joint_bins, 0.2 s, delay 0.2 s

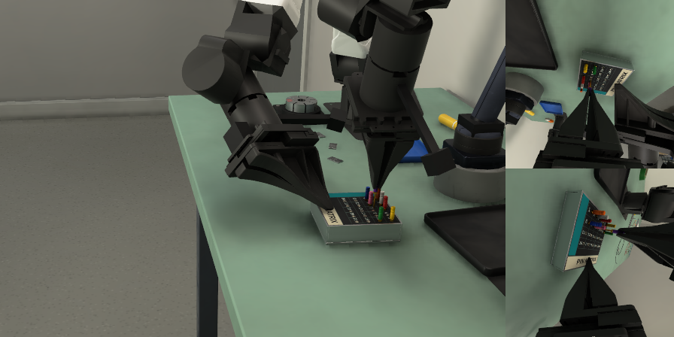R joints 46 25 114 9 41 26, 237 83 34, -29 78 -56, -41 42 81, 0. L joints 54 -17 131 48 75 -37, 181 100 68, -3 -39 -92, 100 -7 -1, 4. Camera 487 815 397, -20 -90 -39, -98 20 3

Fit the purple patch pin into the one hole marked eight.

128 128 128 128 128 128 0 128 128 130 126 128 128 0
